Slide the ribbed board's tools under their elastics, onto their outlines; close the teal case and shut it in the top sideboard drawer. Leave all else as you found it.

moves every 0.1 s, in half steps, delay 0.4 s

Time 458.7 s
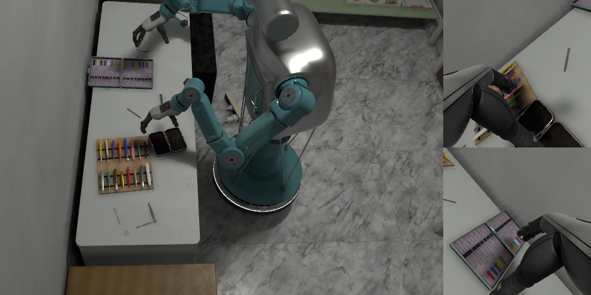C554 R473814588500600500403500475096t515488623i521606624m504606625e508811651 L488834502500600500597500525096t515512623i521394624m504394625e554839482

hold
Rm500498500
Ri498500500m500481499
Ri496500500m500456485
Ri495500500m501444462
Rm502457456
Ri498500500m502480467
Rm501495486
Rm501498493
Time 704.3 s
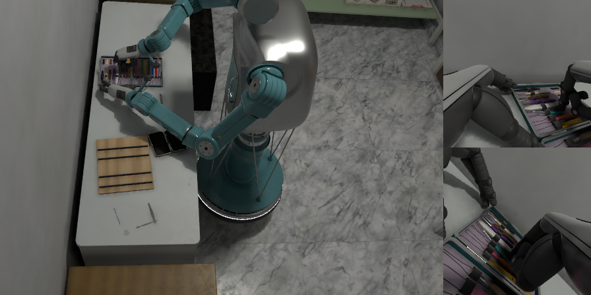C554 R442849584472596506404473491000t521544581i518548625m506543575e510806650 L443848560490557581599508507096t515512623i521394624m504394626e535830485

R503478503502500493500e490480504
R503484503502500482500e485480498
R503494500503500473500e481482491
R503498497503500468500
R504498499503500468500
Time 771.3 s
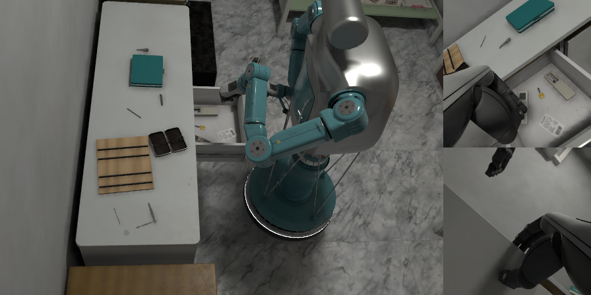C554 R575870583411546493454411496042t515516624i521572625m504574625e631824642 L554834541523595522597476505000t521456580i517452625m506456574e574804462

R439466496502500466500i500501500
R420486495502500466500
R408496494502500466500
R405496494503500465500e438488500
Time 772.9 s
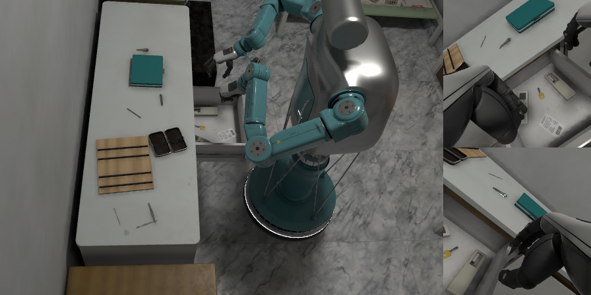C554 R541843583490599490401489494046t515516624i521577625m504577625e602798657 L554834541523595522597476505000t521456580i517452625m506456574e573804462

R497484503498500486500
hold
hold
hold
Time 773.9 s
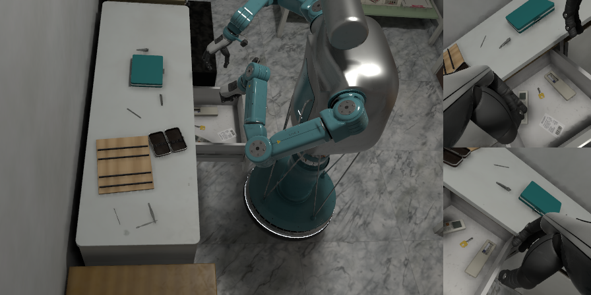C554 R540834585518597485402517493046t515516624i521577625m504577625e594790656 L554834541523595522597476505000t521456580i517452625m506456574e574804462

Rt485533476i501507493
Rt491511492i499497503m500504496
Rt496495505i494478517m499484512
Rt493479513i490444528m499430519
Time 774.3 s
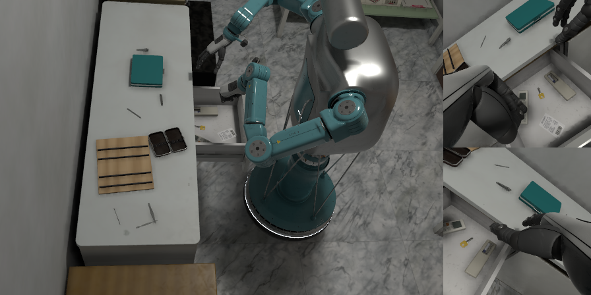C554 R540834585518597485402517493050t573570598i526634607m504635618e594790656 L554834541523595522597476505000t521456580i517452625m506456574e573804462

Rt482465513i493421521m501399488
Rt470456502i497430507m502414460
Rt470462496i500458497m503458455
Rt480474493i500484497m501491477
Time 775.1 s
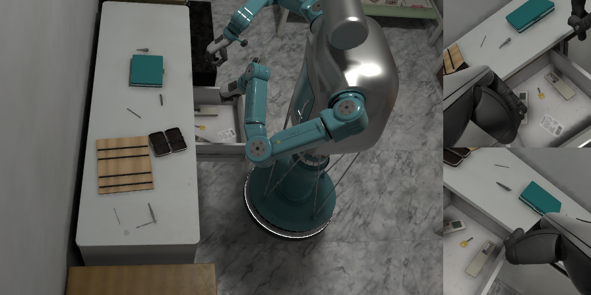C554 R540834585518597485402517493000t533558586i517553626m506545584e594790656 L554834541523595522597476505000t521456580i517452625m506456574e573804462

B503476501
B504465502
B506455503
B507447503
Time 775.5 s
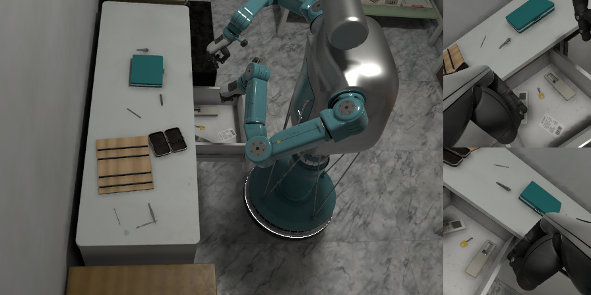C554 R540834585518597485402517493000t521545581i517548625m506544575e594790657 L554834542523595522597476505000t521456580i517452625m506456574e573804462

R499502501499500499500 B507441503
B507439503
B508440503
B508442503
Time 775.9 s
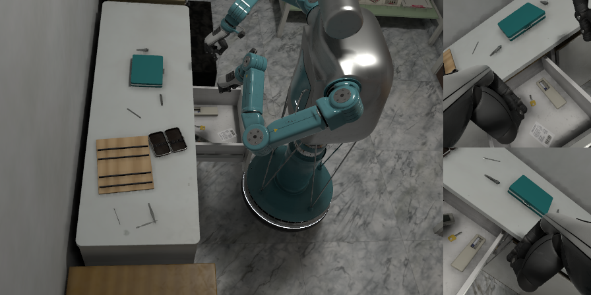C554 R537834599518597485402517492000t521544581i518545624m506544575e590790671 L551834555522595522597476505000t521456580i517452625m506456574e571804476

B507447503
B505455503
R501498499 B504464502
B503475502
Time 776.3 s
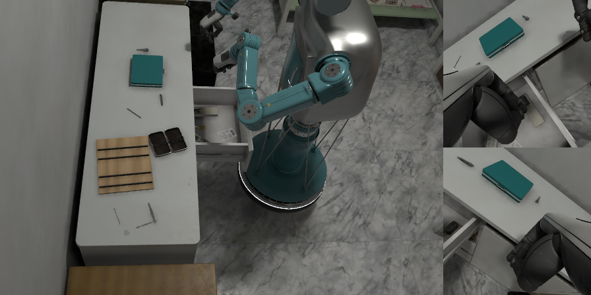C554 R531834625519597485402518491000t521544581i518545624m506544575e584790697 L546834582522595522597476506000t521456580i517452625m506456574e567804502

B502487501
hold
hold
hold
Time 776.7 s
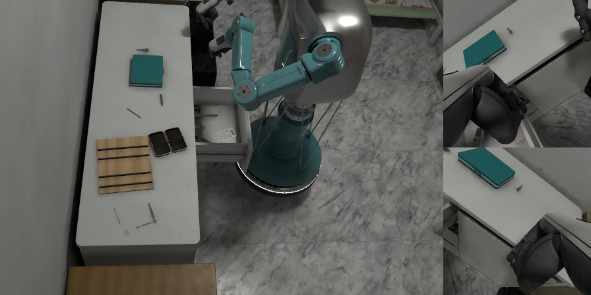C554 R527834643519597485402518490000t521544581i518545624m506544575e579790717 L543834600522595522597476507000t521456580i517452625m506456574e564804523

hold
hold
hold
R477502486 L474500483
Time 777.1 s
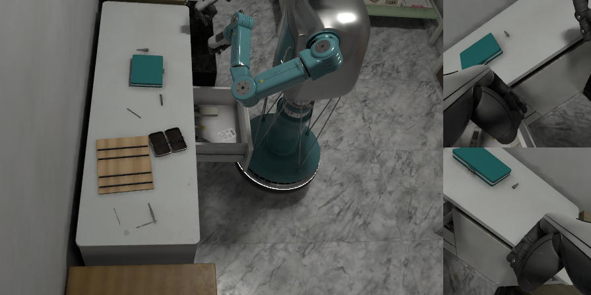C554 R526834647519597485402518490000t521544581i518545624m506544575e578790721 L542834604522595523597476507000t521456580i517452625m506456574e563804526

R452502471 L446502465499500501500
R437504460 L426504451
R432504459500502500500 L417504448500500503500
R430504459 L415504445498500504500
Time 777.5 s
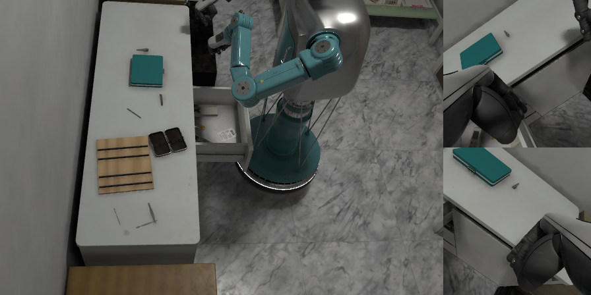C554 R526834647519597485402518490000t521544581i518545624m506544575e578790721 L542834604522595523597476507000t521456580i517452625m506456574e563804526

R427504456 L415504445
R426504454 L415504445497500503500e497476476
R424504456 L415502445498500504500
R424504456500502503500 L415502445
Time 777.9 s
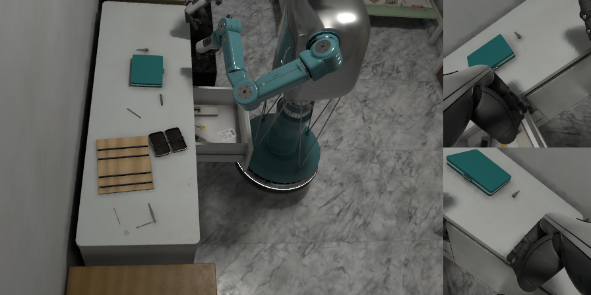C554 R514835640519597485402518490000t521544581i518545624m506544575e569794711 L527835595521595522597477507000t521456580i517452625m506456574e563802519

R426504454 L416504444500500503500
R426504454 L415504445498500504500
R425504457 L415502445498500504500
R430504459 L415502445498500504500
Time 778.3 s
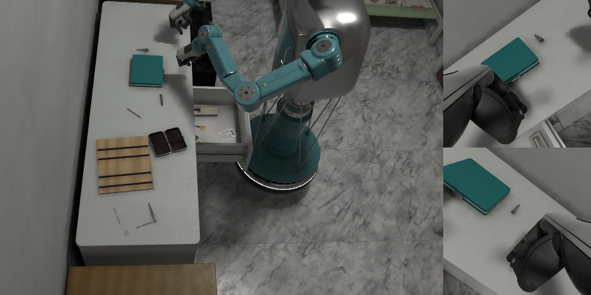C554 R498835630520597485402519491000t521544581i518545624m506544575e558796697 L509835583520596520597479507000t521456580i517452625m506456574e563797514

R434506460 L419504447498500504500
R441510465500502503500 L426506454498500504500
R452516471 L437512463497500503500
R468526477 L456526478497500503500
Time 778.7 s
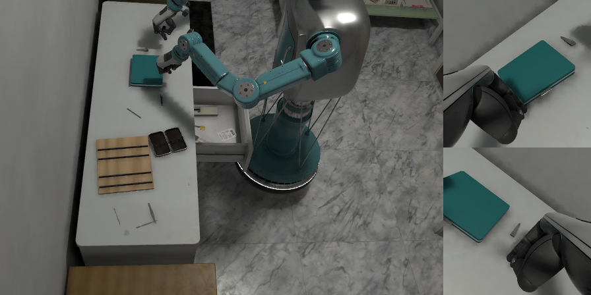C554 R482836620520597485402518491000t521544581i518545624m506544575e550794680 L490836571518596519598480507000t521456580i517452625m506456574e560793515

R481532485 L476538492
R490522492 L492528500
hold
L500500503
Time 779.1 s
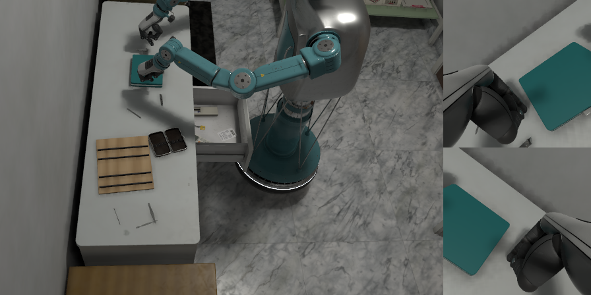C554 R469839612519597485402518492000t521544581i518545624m506544575e545789662 L474838560517597518598481507000t521456580i517452625m506456574e556788522

hold
hold
hold
R500500500 L500500500
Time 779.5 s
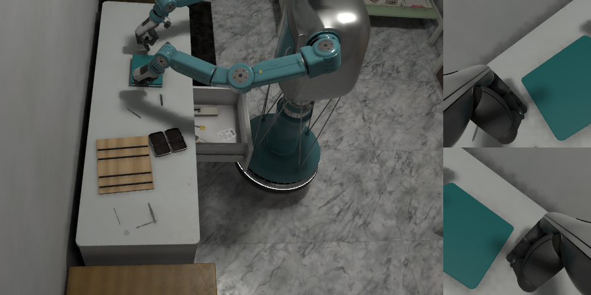C554 R467843610519597485402517492000t521544581i518545624m506544575e545789656 L471843559516597518598482507000t521456580i517452625m506456574e555789527

R500500497
hold
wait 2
R502520496501502499500 L498518504
R502536493 L497536508500502500500
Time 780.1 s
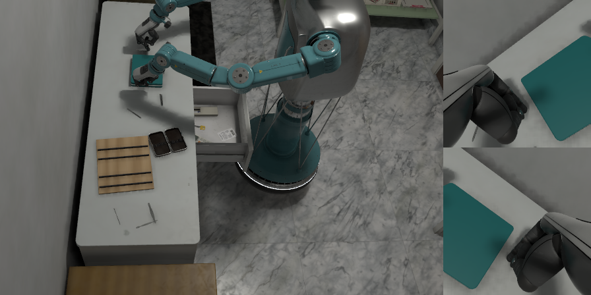C554 R467843610518597485402517492000t521544581i518545624m506544575e545789656 L471843559516597518598482508000t521456580i517452625m506456574e555789527

R501534489500502500500 L497534511
R499520487 L497520514
R502508485 L498510515
R502502485 L499504514
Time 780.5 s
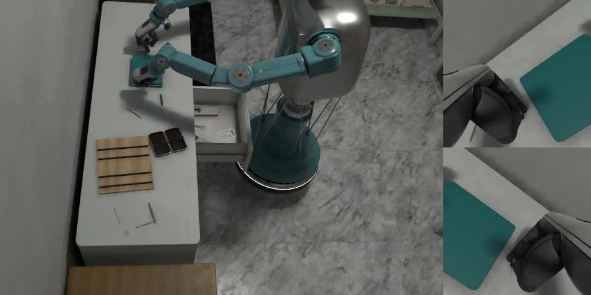C554 R467846609519597485402518493000t521544581i518545624m506544575e545789655 L471845560516597518598482507000t521456580i517452625m506456574e555789528

L500500508
hold
hold
R505484493 L504482507
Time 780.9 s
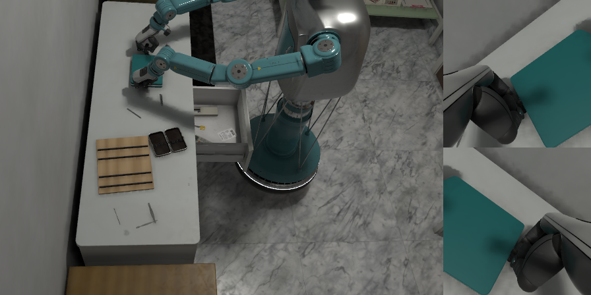C554 R467849606518597485402518494000t521544581i518545624m506544575e546790651 L470849562516597517598482507000t521456580i517452625m506456574e555790533

R507466493i500503501 L508466506
R510454493i499503501e493490531 L510456508i500501500e500488467
R512456495i499504501 L510456508
R509472495 L507470507
R503488494 Li500502499
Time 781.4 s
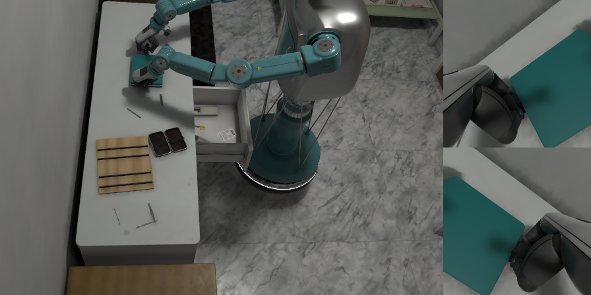C554 R468849606518597485402518494000t521544581i518546624m506544575e546790651 L470848563516597517598482507000t521456580i517451625m506456574e555790532

Ri499503501
L500496506
hold
Ri500499500
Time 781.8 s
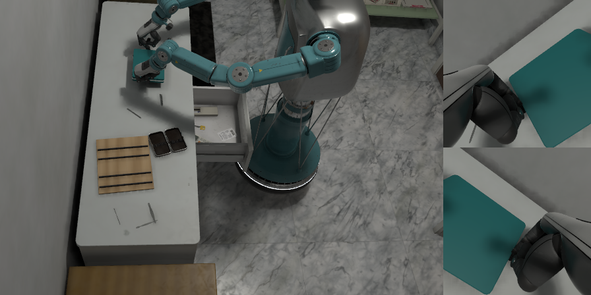C554 R469841606518597485402517494000t521544581i517548625m506544575e545788657 L472841563516597517598483507000t521456580i517451625m506456574e555788527

hold
R507494493 L507492507
R524484494 L522484509i499498501
R541478492 L539480507
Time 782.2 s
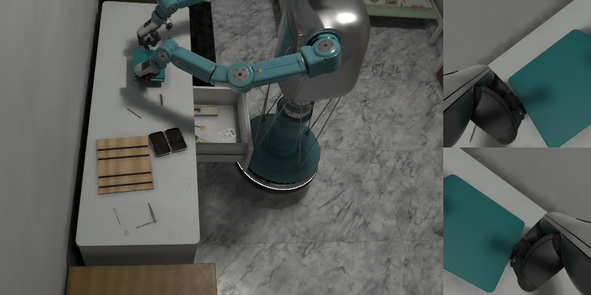C554 R469841606518597485402518494000t521544581i516552626m506544575e545788657 L472841563516597517598482507000t521456580i518454624m506456574e555788527

R550482484 L551482499i499497501
R559488473i501497499 L559486487
R573494458i501496499 L571494473
R583496451 L582496465
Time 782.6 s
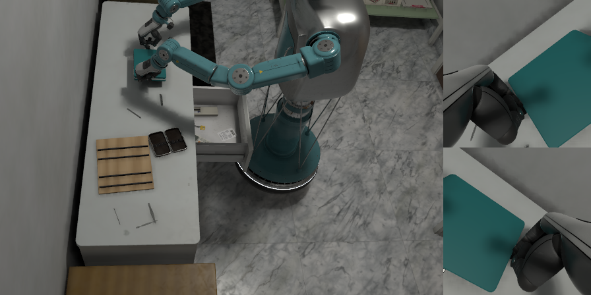C554 R471840606518597485402518494000t521544580i516553626m506544575e545789659 L474840563516597517598482507000t521456580i518454624m506456574e556789524

R590498447i501496499e510516508 L588498460
R590498445i501494498e507514499 L590498459
R590498445i501493498 L591498460i500502499
R592498446499496499500i501493498 L589498462
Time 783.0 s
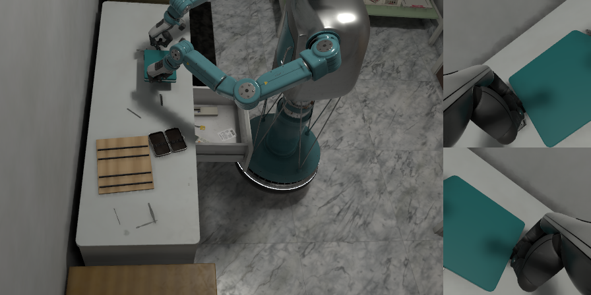C554 R483837602518597485402517494000t521544580i516552626m506544575e547793667 L486837559516597517598483507000t521456580i517451625m506456574e562793510

R592496446i501494498 L589498462e565488432
R593496445i501495498 L591498460501500499500i500499500
R593498445 L591498460
R590500445 L589500462
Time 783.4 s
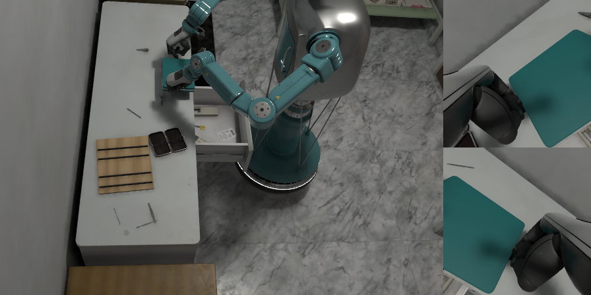C554 R502838593518597485402517495000t521544580i517549625m506544575e549798667 L505838549515597517598483507000t521456580i517451625m506456574e575795493

R589506446e509516457 L588506463
R579522453e512518462 L576522468i499497501
R552550466i500497499 L553552481
R528574477 L527576494
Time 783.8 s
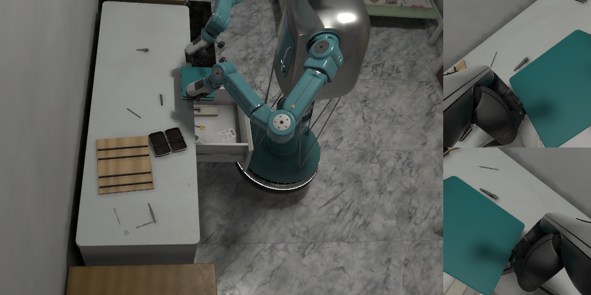C554 R521838583518597485402517493000t521544580i518546624m506544575e551802663 L524838539515597517598483508000t521456580i517454624m506456574e591792479

R509586486i500498499 L507586502
R503590492 L500590506i500501499
R499588493e521526500 L498588510
R497584494i501496499e519520497 L498584510i500502499
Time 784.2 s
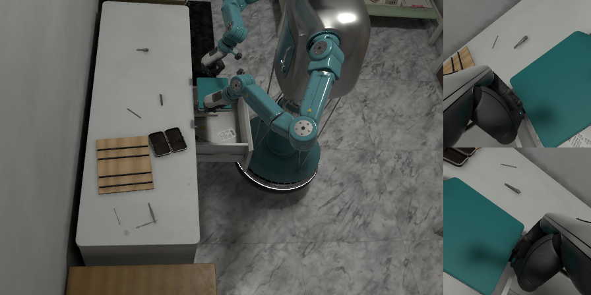C554 R535842575518597485402517493000t521544580i517546624m506544575e554807656 L539841532515597517598483508000t521456580i517452624m506456574e606787471

R497576494e519520494 L497576508i500499500
R498568491e519520491 L495572507
R498566491i500498499e516518488 L493566507
R496558493 L492560510
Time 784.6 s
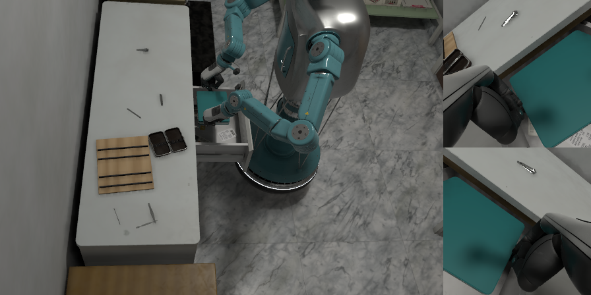C554 R537863574518597486402518493000t521544580i517547624m506544575e559814656 L540863531516597517598482508000t521456580i517452625m506456574e607795473

R496544493 L495546510i499497500
R499530493i501497499 L497530508
R503520492 L498520507i499496501
R503514492 L500516508e494504505
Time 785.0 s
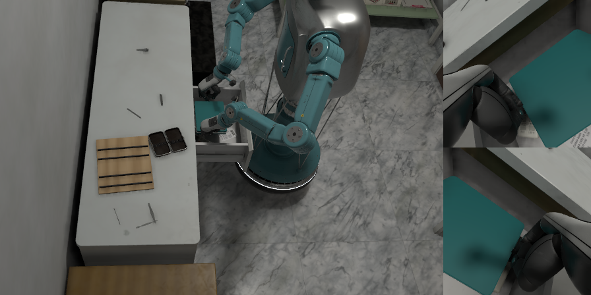C554 R535879574519597486402518493000t521544580i518546624m506544575e563818655 L539879530516597517598482508000t521456580i517453624m506456574e606802477

R502512493i500497499 L500514508i499496501
R502510493i500498499 L498510507i499496501
R503504497i500499499 L500504503
R501498501i500499500 L500498500i499496501
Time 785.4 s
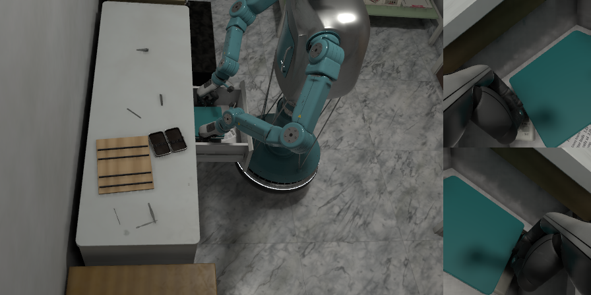C554 R535887574518597486402518493000t521544580i518547624m506544575e565820653 L538887530516597517598482508000t521456580i517453624m506456574e605806480

R501498504 L500498497
R500500506 L500500494
R500500508i500501500 L502500493i499496501
Ri500502501 Li500499500
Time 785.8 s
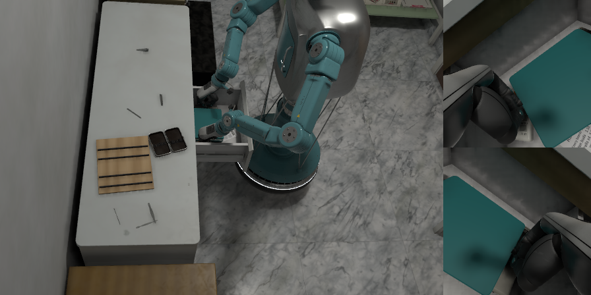C554 R535889574518597485402517493000t521544580i518545624m506544575e566821653 L538889530516597517598482508000t521456580i517451625m506456574e605806481

L500498497i500501500
hold
hold
hold
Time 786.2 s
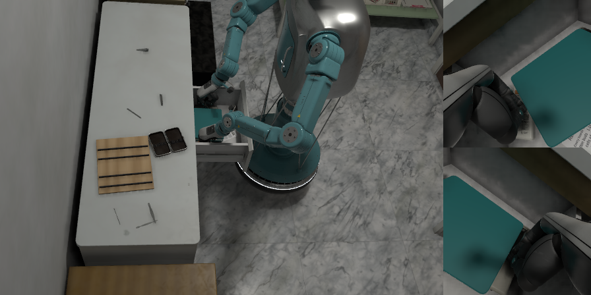C554 R535889575518597485402517493000t521544580i518546624m506544575e566821654 L538889529516597518598483507000t521456580i517451625m506456574e605806480

R501470501 L501470501
R504438502 L504436502
R506414500e475474517 L507412499
R506404500e470470514 L510404499500500500500
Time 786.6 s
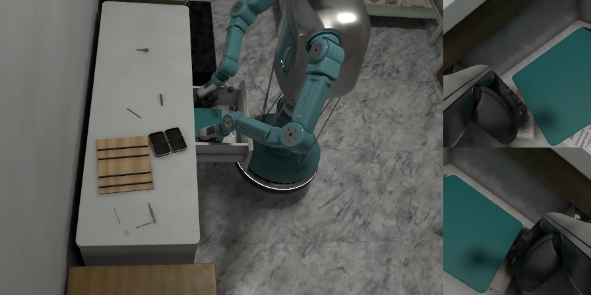C554 R535889575518597485402517493000t521544580i518548625m506544575e566821655 L538889529516597518598483507000t521456580i517452625m506456574e605806480

R504400504e471470513 L511412498498500507500
R504400510e474470513 L517428492495500515500
R502398517e472466517 L523452487490498525500
R499396525e472464520 L526474484489498532500
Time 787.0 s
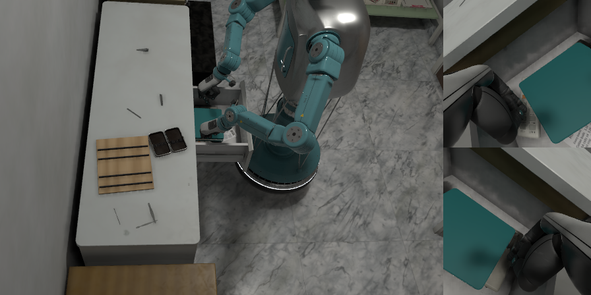C554 R536878576518597485402517493000t521544580i518548625m506544575e563818657 L539877529516597518598483507000t521456580i517452625m506456574e606800476

R499398528e474462519 L530486483489498535500
R499402528 L533490483489500535500
R499420523 L536492483487500533500
R498444515e480466508 L539492483486498535500
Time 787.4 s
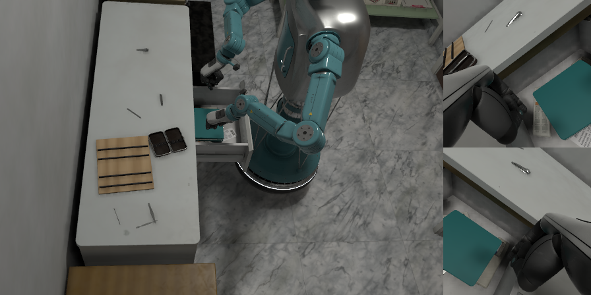C554 R536856578518597485402517493000t521544580i518548625m506544575e557811661 L542862527504599513599495509000t521456580i517452625m506456574e612791471

R498472507e484472506 L542494489487498536500
R500490503e494488503 L548496494490500536500
L568498497493500536500
L588498501496500537500
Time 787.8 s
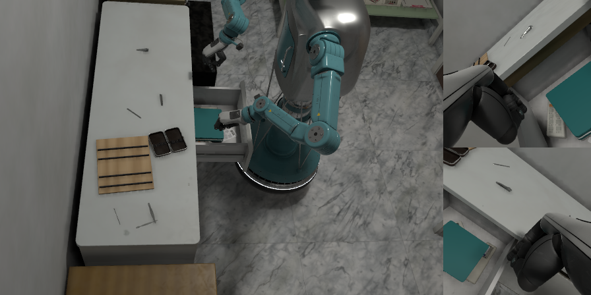C554 R536836584518597485402517493000t521544580i518548625m506544575e552804664 L548859523479598504597521509000t521456580i517452625m506456574e622788468

L602500505497500535500
L607502508497500535500
L599504507497500535500
L583512505496500534500e529548523
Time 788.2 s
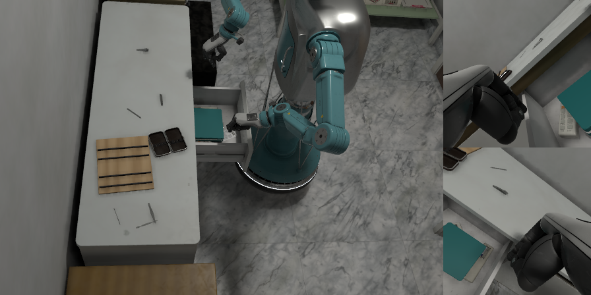C554 R536832585518597485402517493000t521544580i518548625m506544575e550801665 L559857521454589497588547507000t521456580i517452625m506456574e629787468

L552538504497500530500
L524564502498500524500
L503572500498498518500
L493564498499498514500
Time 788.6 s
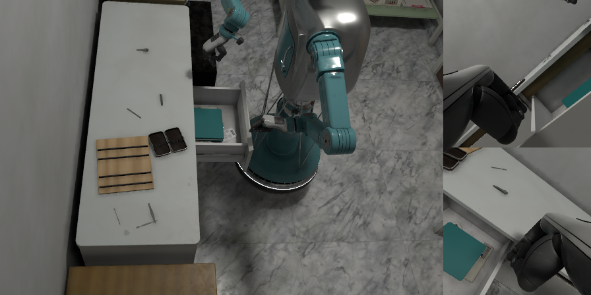C554 R536832585518597485402517493000t521544580i518548625m506544575e550801665 L578856523435576495575566506000t521456580i517452625m506456574e637792470

L493538498498500507500
L497514500499500501500
hold
hold
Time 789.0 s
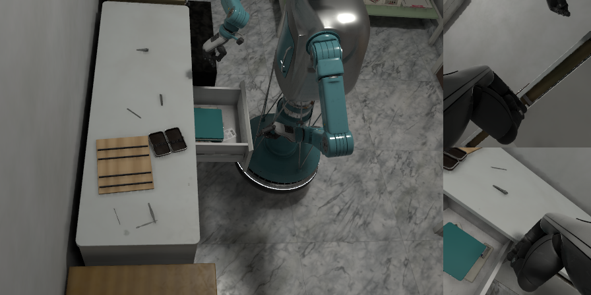C554 R536832585518597485402517493000t521544580i518548625m506544575e550801665 L586867523419559494559581505000t521456580i517452625m506456574e640806478

L489500499
L476500498
L468500497
L463500498
